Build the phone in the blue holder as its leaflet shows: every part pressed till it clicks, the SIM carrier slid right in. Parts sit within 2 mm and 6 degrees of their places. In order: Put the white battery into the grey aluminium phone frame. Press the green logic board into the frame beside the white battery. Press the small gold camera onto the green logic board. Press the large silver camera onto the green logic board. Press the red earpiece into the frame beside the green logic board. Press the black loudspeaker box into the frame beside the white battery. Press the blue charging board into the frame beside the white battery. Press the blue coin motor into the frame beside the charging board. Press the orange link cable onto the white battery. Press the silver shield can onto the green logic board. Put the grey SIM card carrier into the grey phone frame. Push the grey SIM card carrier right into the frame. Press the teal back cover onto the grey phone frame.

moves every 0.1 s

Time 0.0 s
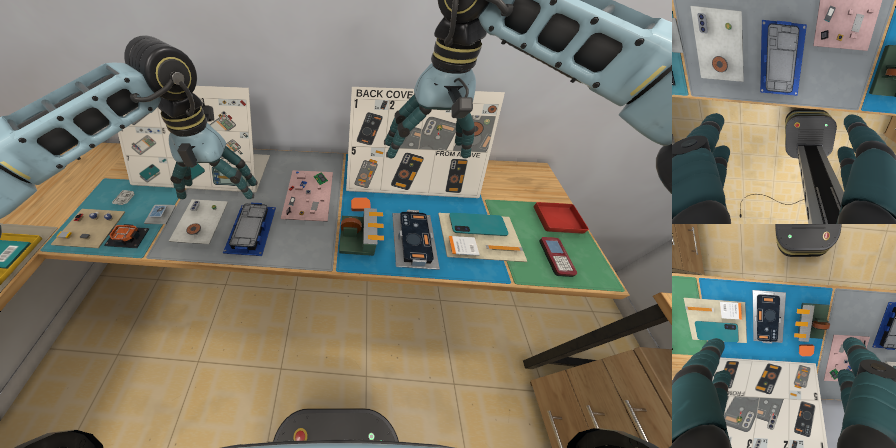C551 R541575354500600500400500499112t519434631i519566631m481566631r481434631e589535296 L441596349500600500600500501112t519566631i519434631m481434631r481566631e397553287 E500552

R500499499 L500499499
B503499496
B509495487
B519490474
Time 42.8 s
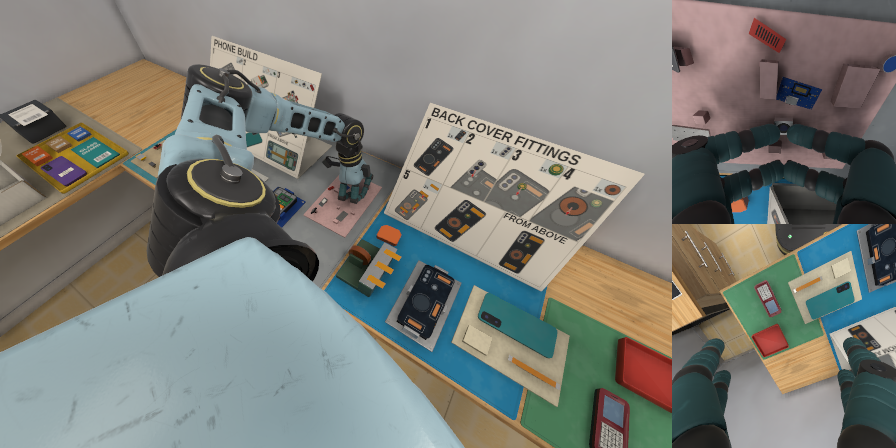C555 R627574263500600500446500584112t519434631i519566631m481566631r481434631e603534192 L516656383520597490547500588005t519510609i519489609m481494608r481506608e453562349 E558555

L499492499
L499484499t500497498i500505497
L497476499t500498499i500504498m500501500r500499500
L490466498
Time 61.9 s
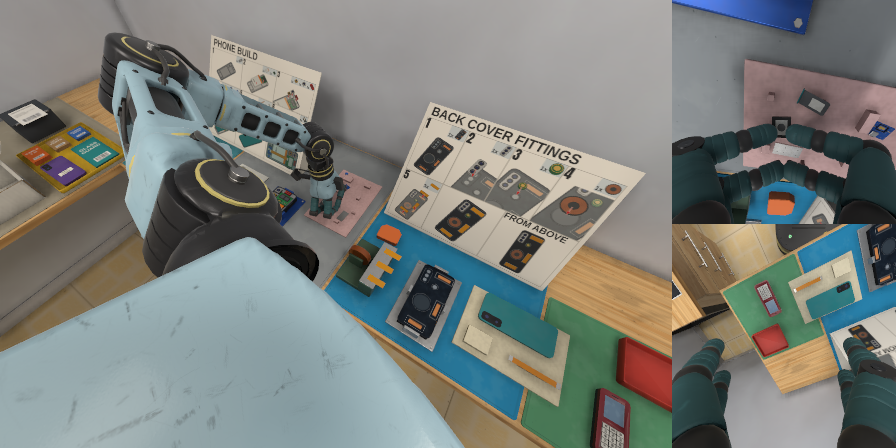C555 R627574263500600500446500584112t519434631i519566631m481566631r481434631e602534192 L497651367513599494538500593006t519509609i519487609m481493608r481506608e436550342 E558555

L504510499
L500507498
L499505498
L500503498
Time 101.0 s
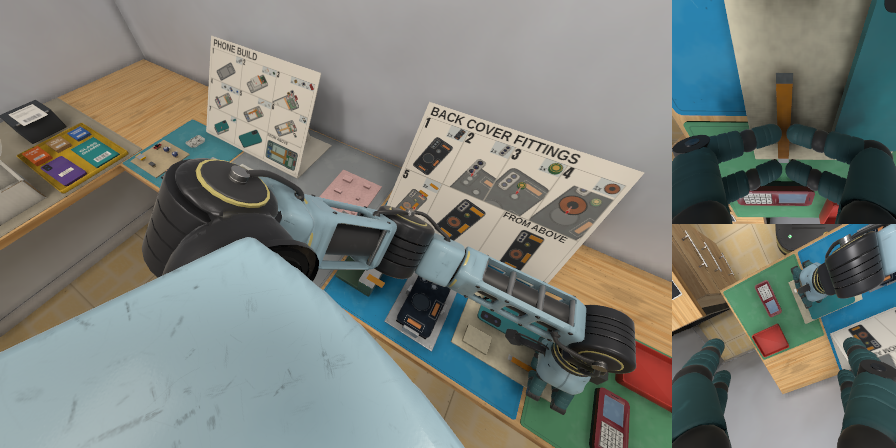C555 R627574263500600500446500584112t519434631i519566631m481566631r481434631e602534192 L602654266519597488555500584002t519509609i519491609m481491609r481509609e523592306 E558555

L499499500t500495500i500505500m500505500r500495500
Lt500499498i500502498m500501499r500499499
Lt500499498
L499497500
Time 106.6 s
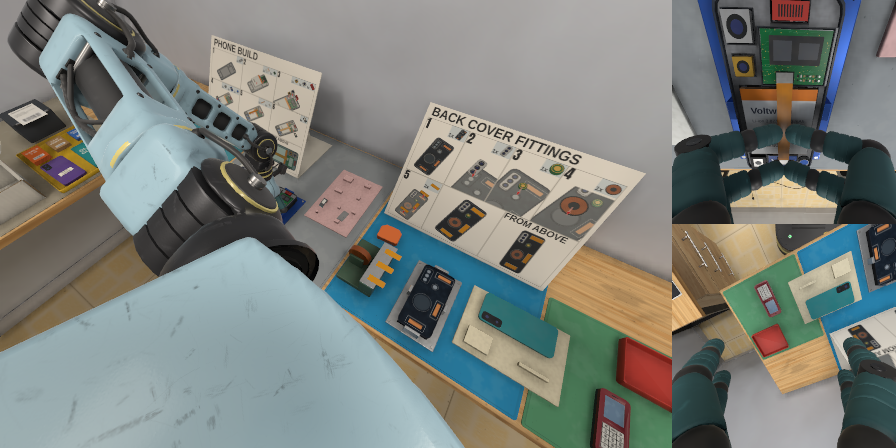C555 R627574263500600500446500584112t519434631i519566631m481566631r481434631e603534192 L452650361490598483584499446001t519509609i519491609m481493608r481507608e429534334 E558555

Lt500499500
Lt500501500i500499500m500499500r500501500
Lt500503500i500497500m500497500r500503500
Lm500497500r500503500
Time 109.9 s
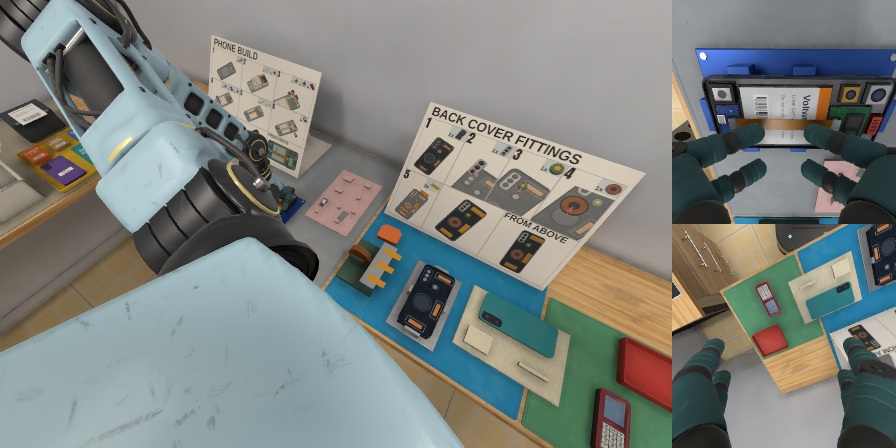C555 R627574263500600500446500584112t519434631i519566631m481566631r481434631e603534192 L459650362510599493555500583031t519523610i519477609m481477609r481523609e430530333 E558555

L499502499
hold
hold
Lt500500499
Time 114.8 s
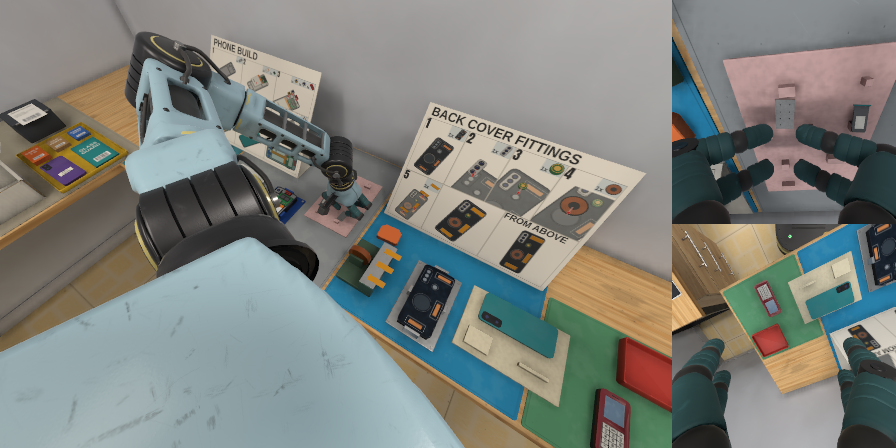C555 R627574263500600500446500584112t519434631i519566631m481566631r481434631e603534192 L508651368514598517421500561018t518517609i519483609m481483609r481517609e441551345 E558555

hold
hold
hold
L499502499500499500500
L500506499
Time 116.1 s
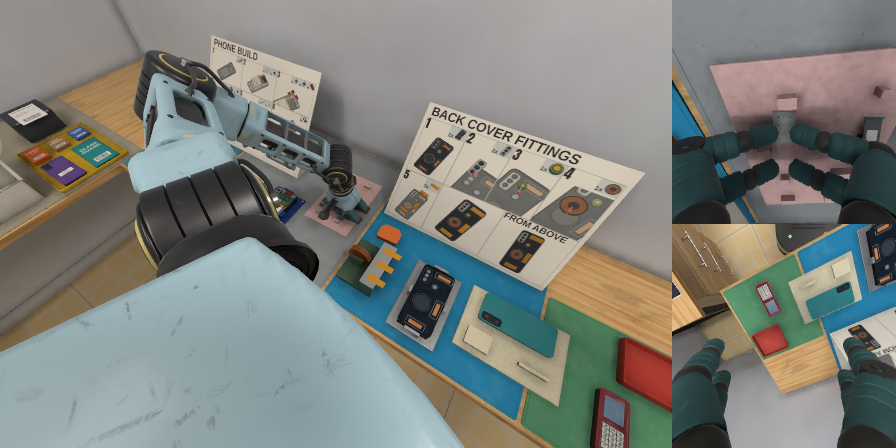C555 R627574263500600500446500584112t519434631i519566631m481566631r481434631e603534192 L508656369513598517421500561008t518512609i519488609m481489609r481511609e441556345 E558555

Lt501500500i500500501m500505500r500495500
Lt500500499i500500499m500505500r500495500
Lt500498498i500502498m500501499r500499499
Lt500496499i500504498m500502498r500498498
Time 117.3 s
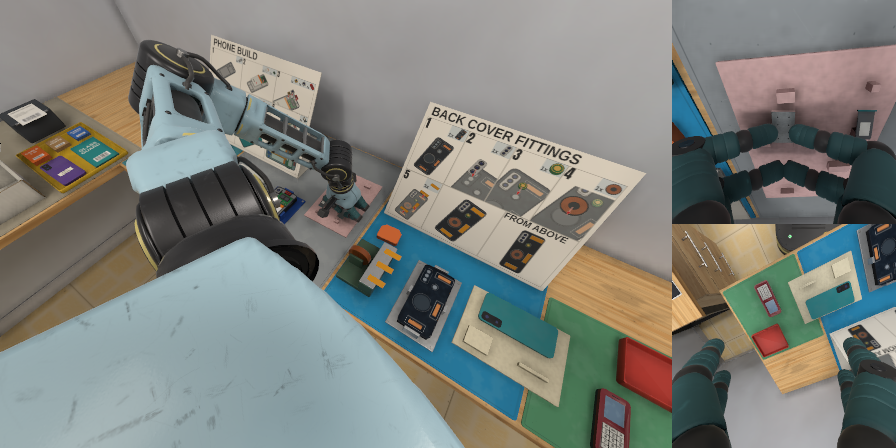C555 R627574263500600500446500584112t519434631i519566631m481566631r481434631e603534192 L508654369513598517421500561008t519511609i519487609m481493608r481506608e441553345 E558555

L491463499501509500500
L483459501500518500500
L473467502499528500500
L466479504499536500500
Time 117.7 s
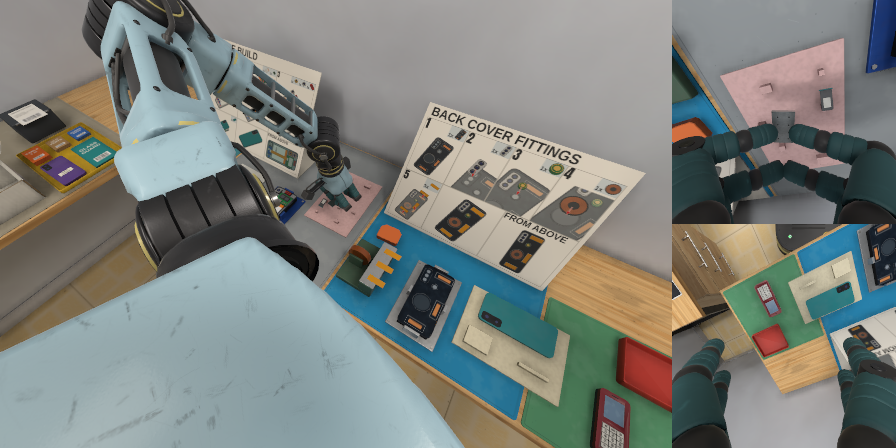C555 R627574263500600500446500584112t519434631i519566631m481566631r481434631e603534192 L503641369516598515433500575008t519511609i519487609m481493608r481506608e442533343 E558555

L461490506500540500500
L459496507500542500500
L459498506500543500500
L460499505500543500500
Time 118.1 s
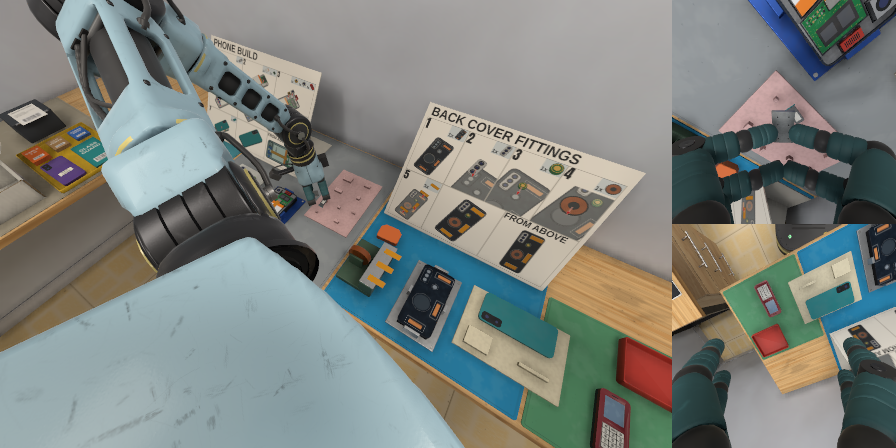C555 R627574263500600500446500584112t519434631i519566631m481566631r481434631e603534192 L489639371522598505478500597008t519511609i519487609m481493608r481506608e438526338 E558555

L461499504500543500500
L462500504500543500500
L464503504500541500500
L467507503500537500500
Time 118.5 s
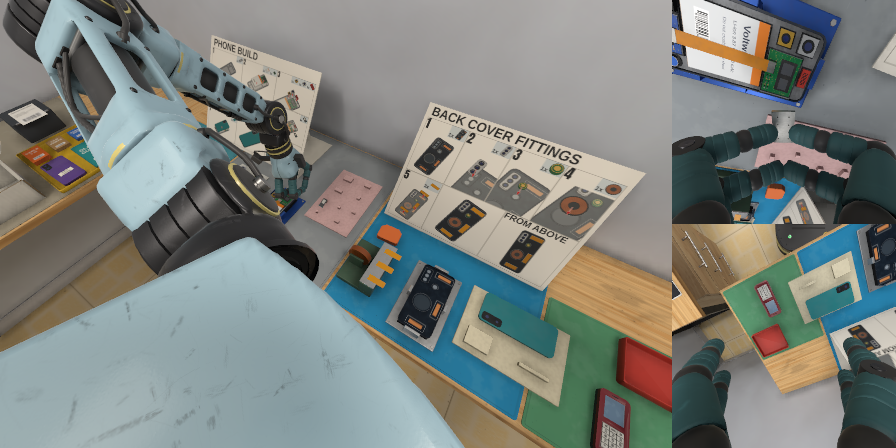C555 R627574263500600500446500584112t519434631i519566631m481566631r481434631e603534192 L476639373522597493529500596008t519511609i519487609m481493608r481506608e432529334 E558555

L475515502500529500500
L482520501501520500500
L491520500501511500500
L495515499
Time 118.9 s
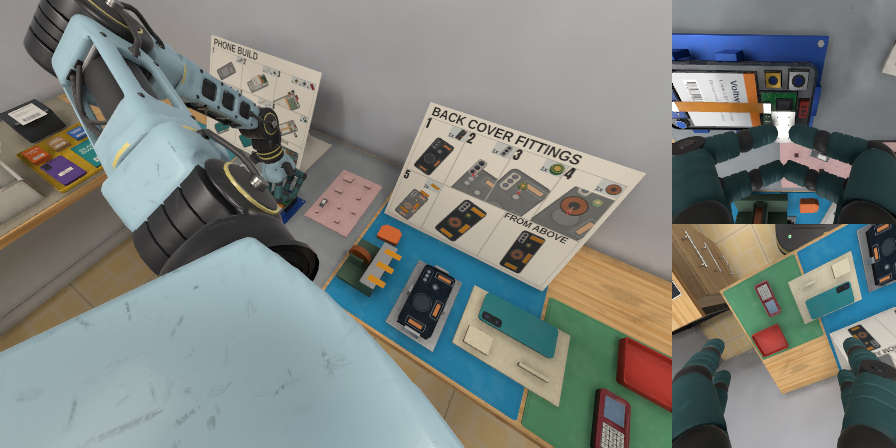C555 R627574263500600500446500584112t519434631i519566631m481566631r481434631e603534192 L468646373520597487555500584008t519511609i519487609m481493608r481506608e431535336 E558555

L498508499
hold
hold
hold
L501503499
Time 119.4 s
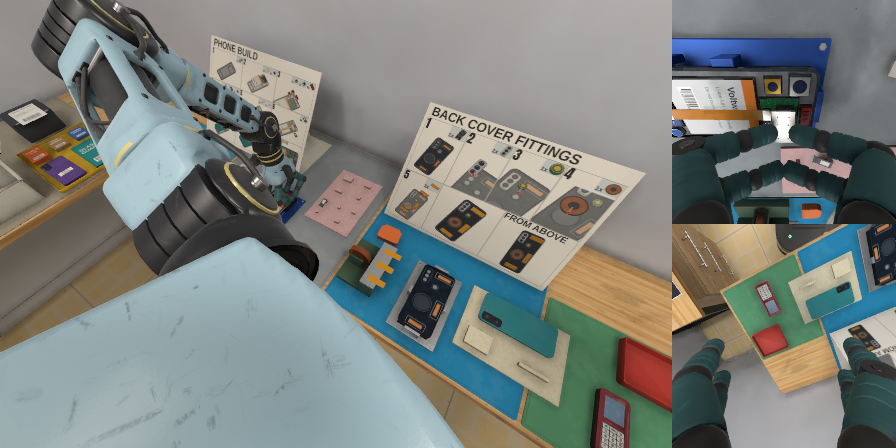C555 R627574263500600500446500584112t519434631i519566631m481566631r481434631e603534192 L468648373519597488555500583008t519511609i519487609m481493608r481506608e432536337 E558555

L501506499
L500507499
hold
L500502499
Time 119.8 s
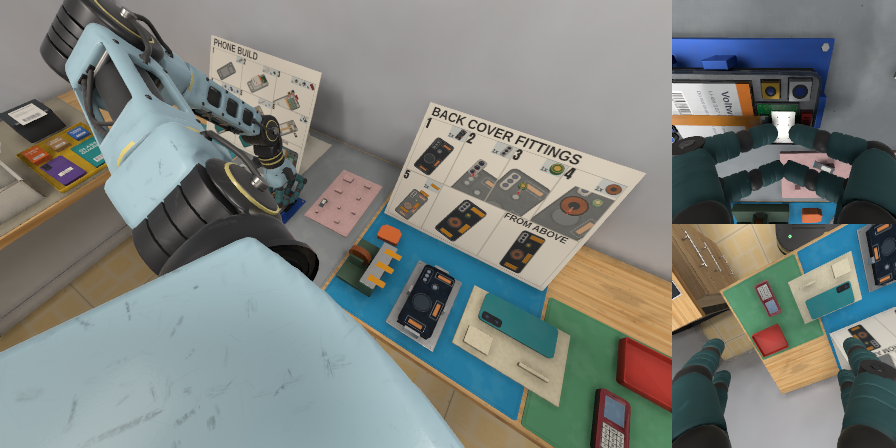C555 R627574263500600500446500584112t519434631i519566631m481566631r481434631e603534192 L468650373519597488555500583008t519511609i519487609m481493608r481506608e432538337 E558555

L500501499t500497499i500505497m500501499
Lt500499500i500502499r500499500
Lt500501500i500499500m500499500r500501500
Lt500503500i500496500m500497500r500504500
Lt500504500m500496500
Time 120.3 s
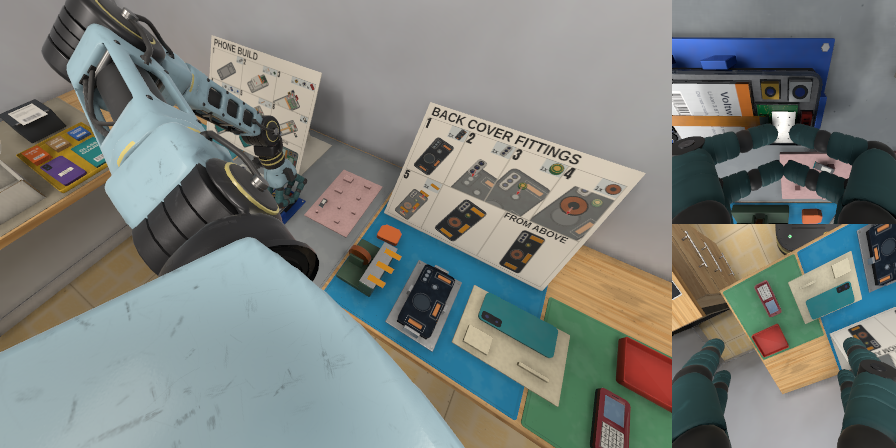C555 R627574263500600500446500584112t519434631i519566631m481566631r481434631e603534192 L468650374519597488555500583009t519512609i519487609m481492608r481508608e432538338 E558555

Lm500497500
Lt500501500i500497501
Lt500501500i500497501
Li500496502
L500497499
L500494498
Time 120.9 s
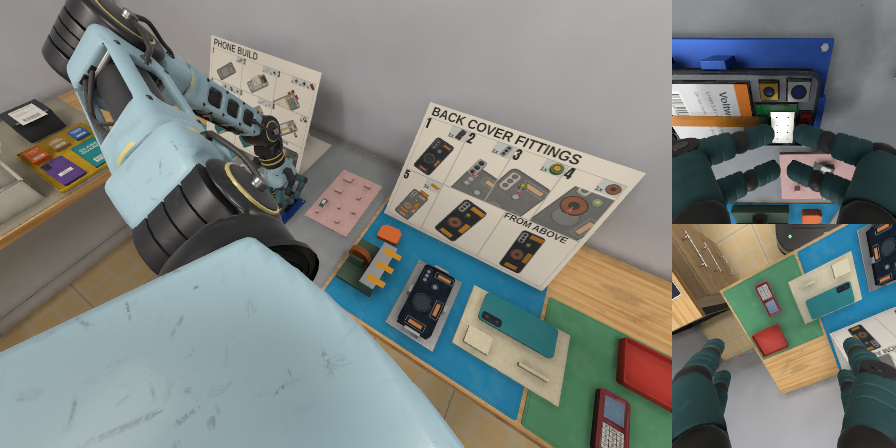C555 R627574263500600500446500584112t519434631i519566631m481566631r481434631e603534192 L468650374519597488555500583014t519515609i519485608m481489608r481510608e432538337 E558555

L500494498i500496502
Lt500495500i500504500m500501501r500499501
L499498499
Li500506499
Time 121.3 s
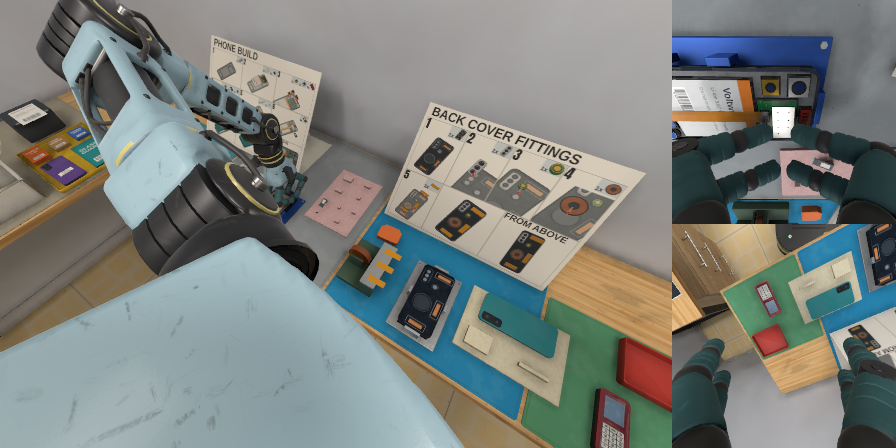C555 R627574263500600500446500584112t519434631i519566631m481566631r481434631e603534192 L468649373519597488555500583011t519512609i519484610m481490608r481510608e432537337 E558555

Lt500498500i500505500
Li500502499m500501500r500499500
Lt500498499i500503498m500504498r500496498
Lt500499500i500502500m500500501r500500501
Lm500499501r500501501
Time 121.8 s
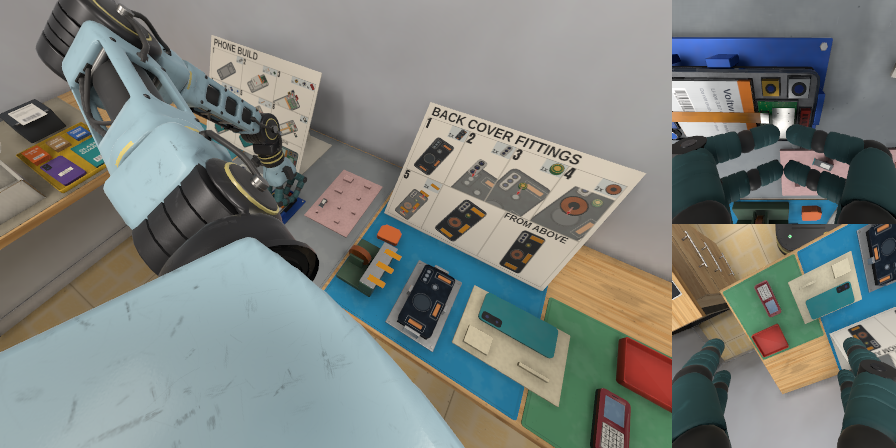C555 R627574263500600500446500584112t519434631i519566631m481566631r481434631e603534192 L468649373519597488555500583003t519509609i519490608m481492608r481508608e432537337 E558555

Lt500501501
Lm500499500
hold
L500501498
L500502498
L500504498
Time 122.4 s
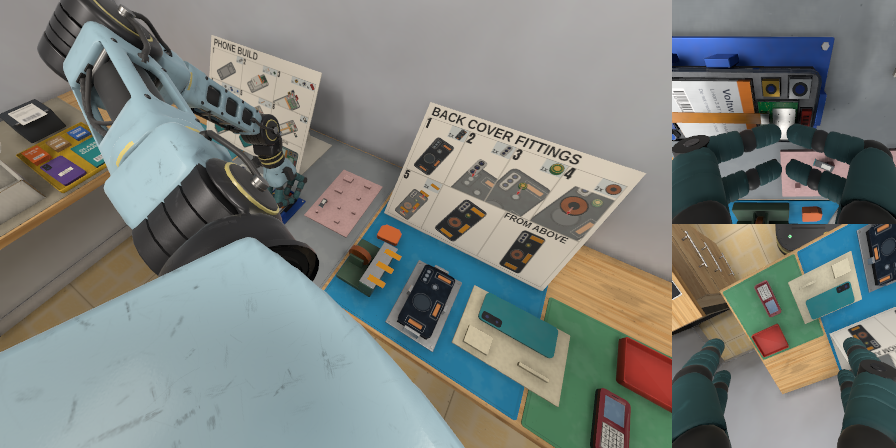C555 R627574263500600500446500584112t519434631i519566631m481566631r481434631e603534192 L468649373519597488555500583004t519510609i519490609m481490609r481509609e432537337 E558555

L500506498
L500507498
L500508498
L500509498i500500501
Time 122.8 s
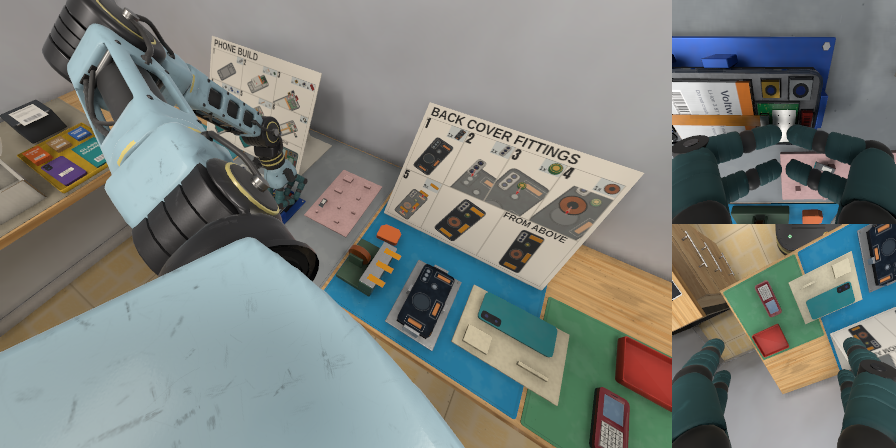C555 R627574264500600500446500584112t519434631i519566631m481566631r481434631e603534193 L468650374519598489555499583003t519510608i519490607m481490609r481509609e432538338 E558555

L501510498i500500502
L500511497
L500511497t500502502i500499502r500499499
Lt500500501i500501501m500503498r500497498
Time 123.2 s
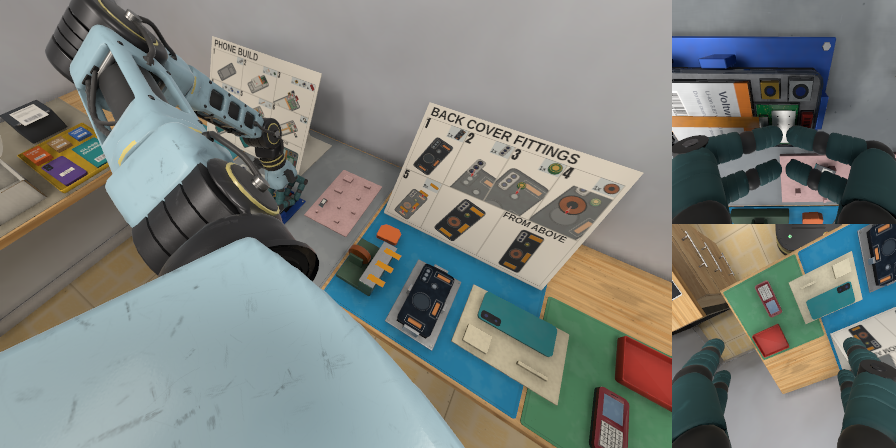C555 R627574264500600500446500584112t519434631i519566631m481566631r481434631e603534193 L468651374518598489555499583002t519510606i519491606m481491609r481509609e432538339 E558555

Lt500499501i500502500m500504497r500496497
L500505498
L499499498i500501502m500502499
L498493498498500499500
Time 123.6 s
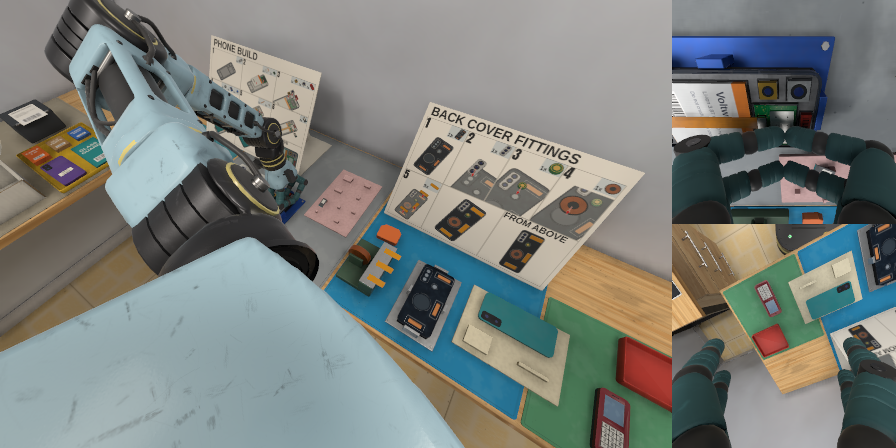C555 R627574263500600500446500584112t519434631i519566631m481566631r481434631e603534193 L468651374518598489555499583000t519508605i519493605m481493607r481507607e432538338 E558555

L498490498
L499490498t500501503i500498503m500497502r500503502
Lt500501502
L500497498
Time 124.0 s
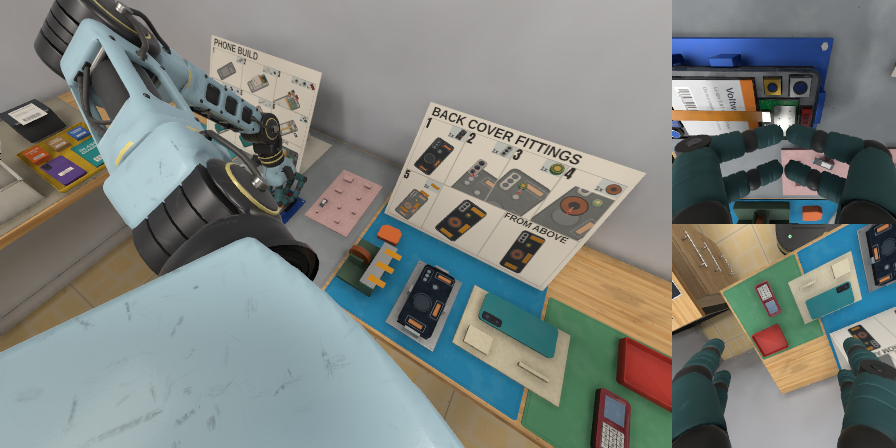C555 R627574263500600500446500584112t519434631i519566631m481566631r481434631e603534192 L468648373519598488555500583002t519509609i519491609m481491609r481509608e432536337 E558555

Lm500499501
hold
L500499499
L500492499500499500500
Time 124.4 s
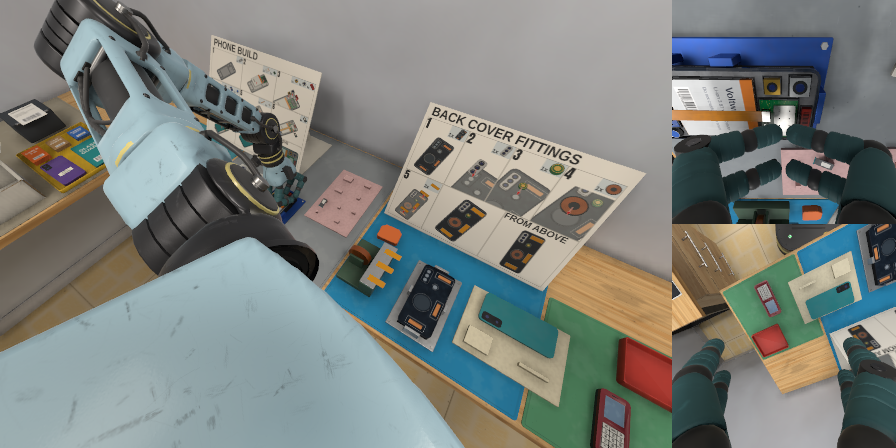C555 R627574263500600500446500584112t519434631i519566631m481566631r481434631e603534192 L468648373519597488555500583002t519509609i519491609m481490609r481509609e432536337 E558555

L502486499500496499500t500506500i500494500m500495500r500506500
L506485500499489496500
L512487501498481494500
L517492502498473491500r500502500e494500495
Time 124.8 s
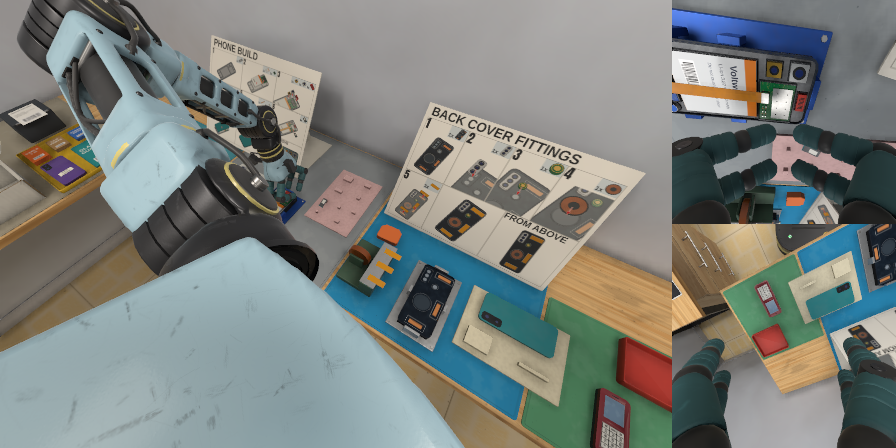C555 R627574263500600500446500584112t519434631i519566631m481566631r481434631e603534192 L470644374523597489545499589013t519515609i519486609m481486609r481514609e431534335 E558555

L520496503498467489500
L522499503500464488500
L522499503501463488500
L523499502502463488500
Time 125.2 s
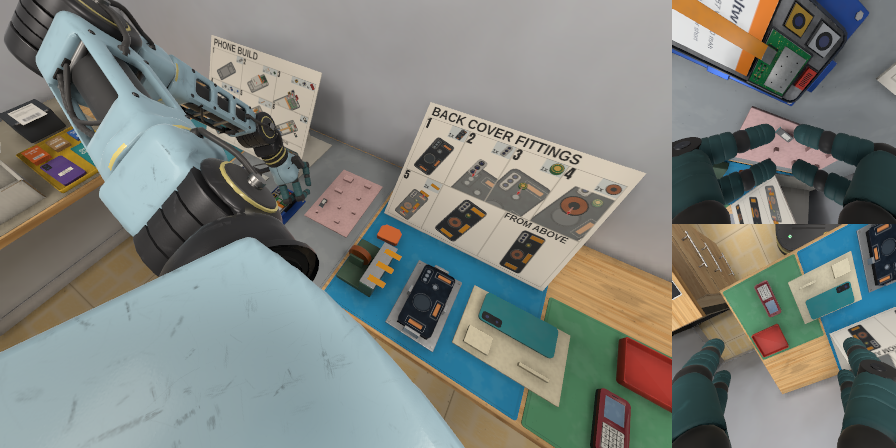C555 R627574263500600500446500584112t519434631i519566631m481566631r481434631e603534192 L479643376540592504498496600014t519515609i519485609m481485609r481515609e429533334 E558555

L523499502504463488500
L523500502505463489500
L524500502506464489500
L523501501507466490500
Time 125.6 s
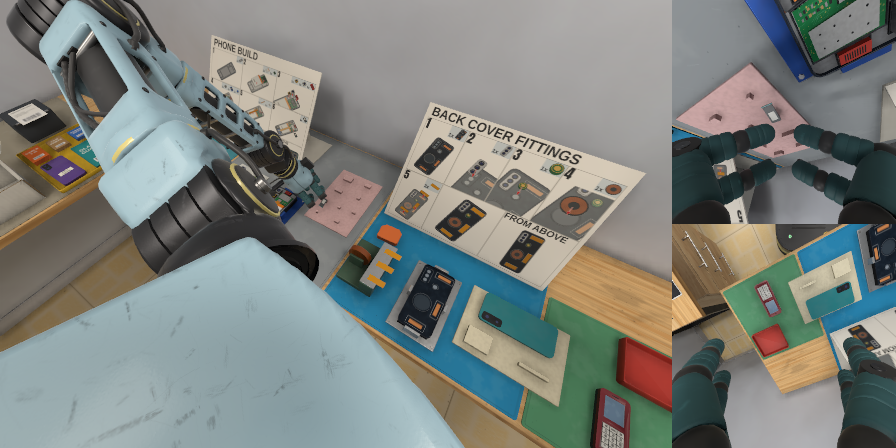C555 R627574263500600500446500584112t519434631i519566631m481566631r481434631e603534192 L488643378545585529454494589014t519515609i519485609m481485609r481515609e432531335 E558555

L521504501507469492500
L516509500506475494500
L511513500505481496500
L506513499504489498500
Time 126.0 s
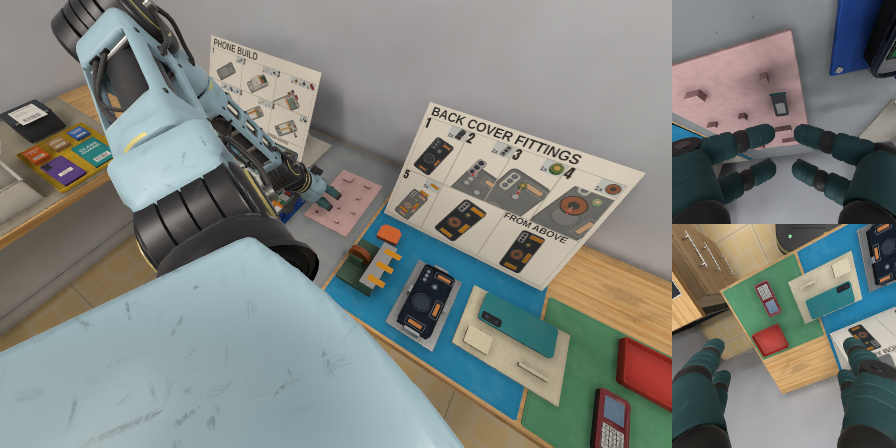C555 R627574263500600500446500584112t519434631i519566631m481566631r481434631e603534192 L493646379540580546431493572014t519515609i519485609m481485609r481515609e437535340 E558555

L502511499
hold
L499503499500500500500
hold
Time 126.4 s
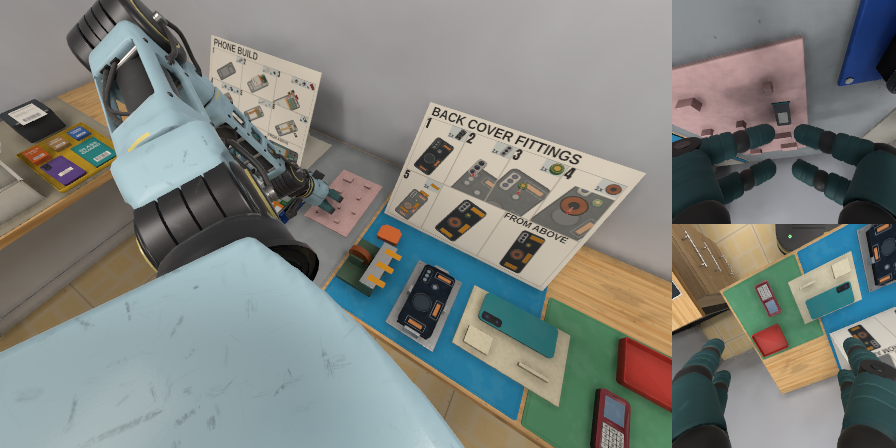C555 R627574263500600500446500584112t519434631i519566631m481566631r481434631e603534192 L494649379538579549428492569014t519515609i519485609m481485609r481515609e437538341 E558555

hold
hold
L499501498497496499500
L498503498493492498500
L498505498492491498500
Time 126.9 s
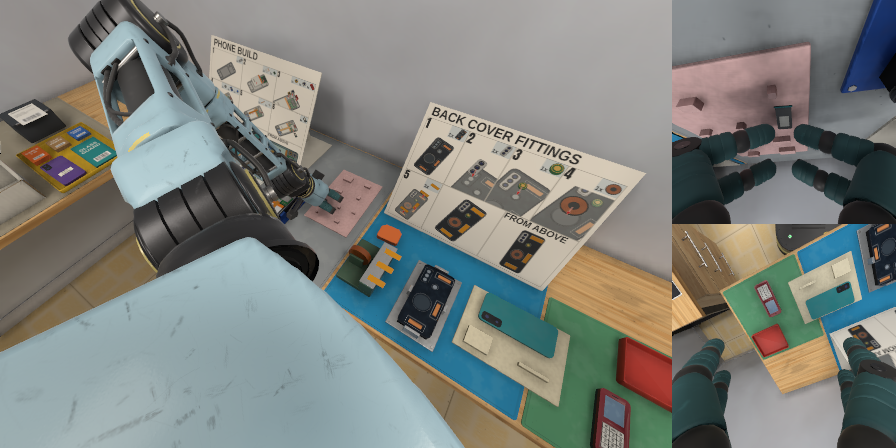C555 R627574263500600500446500584112t519434631i519566631m481566631r481434631e603534192 L493650378536580547424497565014t519515609i519485609m481485609r481515609e437539341 E558555

L498506498494492498500
L499506498496496499500
L499506499498498500500
L499506499
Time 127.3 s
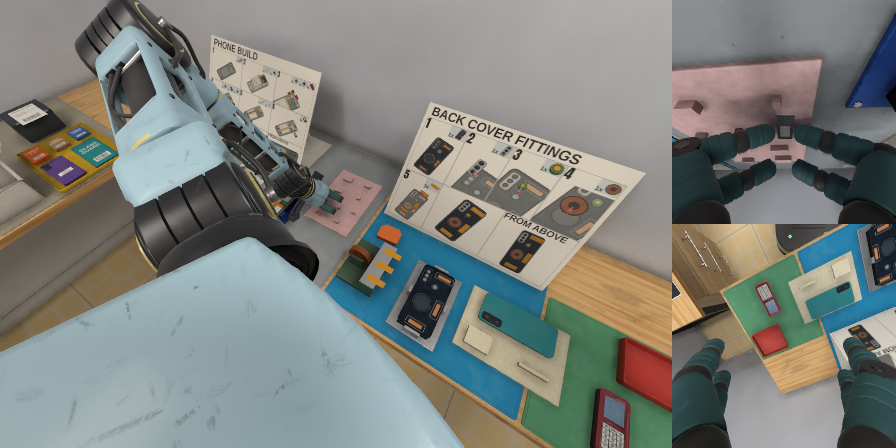C555 R627574263500600500446500584112t519434631i519566631m481566631r481434631e603534192 L493652378535582545421500561014t519515609i519485609m481485609r481515609e438540342 E558555

L499505499t500495500i500505500m500505500r500495500
hold
Lt500495500i500505500m500505500r500495500
Lt500495500i500505500m500505500r500495500
